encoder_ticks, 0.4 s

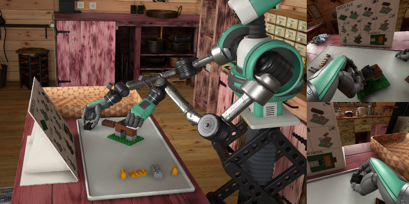R joints 59 34 -63 61 51 -28 65, 704 -190 28, 24 55 -80, 92 -39 0, 16, tips 15 24 124, 15 66 126, 7 44 64, -10 42 56, -22 41 51. L joints 42 -1 -58 89 -12 -101 108, 514 -67 74, 27 -25 -93, -66 -75 1, 0, tips 18 -34 106, 19 -55 106, 6 -43 74, -10 -40 66, -21 -39 60. Torso joints 246. Base. Camera 557 1507 711, -8 -95 -32, -100 7 4
2714,2440,1331,2741,2624,1732,2789,16,15,24,124,15,66,126,7,44,64,-10,42,56,-22,41,51,2524,2032,1389,3061,1906,904,3279,0,18,-34,106,19,-55,106,6,-43,74,-10,-40,66,-21,-39,60,246,0,0,2048

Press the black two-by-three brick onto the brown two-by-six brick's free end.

2718,2435,1330,2730,2634,1734,2779,1,16,36,122,17,54,122,7,44,63,-10,41,57,-22,41,51,2519,2029,1386,3038,1908,920,3283,0,18,-39,107,19,-52,108,6,-44,74,-10,-40,66,-21,-39,60,245,0,0,2048
